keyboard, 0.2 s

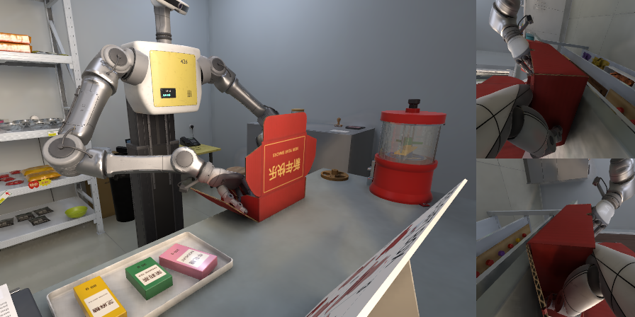R 24 343 725, 57 63 -54, 69 0 73, 0, tips 16 38 135, 23 52 135, 6 53 133, -11 52 130. L 196 334 899, 51 69 -51, 69 2 72, 4, tips 20 -55 127, 28 -75 138, 7 -76 136, -13 -76 133. Base. Camera 1165, 0 25 97, 100 0 0

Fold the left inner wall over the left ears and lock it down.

R> d1 r3 thumb -3 -19 8 index 1 7 3 middle -1 1 0 L> r4 i1 j1 x4
